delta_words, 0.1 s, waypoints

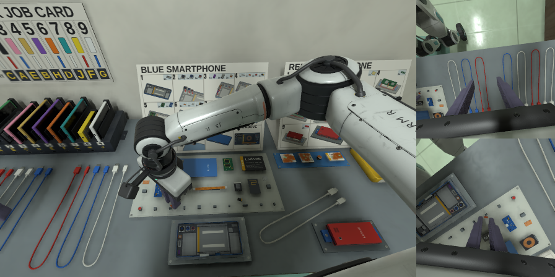R -99 501 232, 0 100 1, -77 0 64, 16. L -437 361 141, 0 100 0, -100 0 -6, 60. Base. Camera 526, 0 73 69, 100 0 0

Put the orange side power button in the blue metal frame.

R down 5 tipaway 0 L right 0 tipaway 0 B499500500
